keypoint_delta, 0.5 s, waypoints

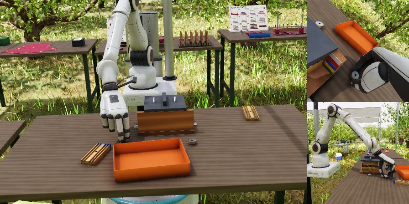R -162 645 1371, 0 100 0, 24 0 -97, 22, tips 22 43 177, 34 89 178, 9 85 178, -14 61 79, -31 59 72. Base. Camera 667, -2 34 94, 100 5 0

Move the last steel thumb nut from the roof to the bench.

R500500500497500515503499486t500490500i500510500m500513500r500499502l500499502 B500500500
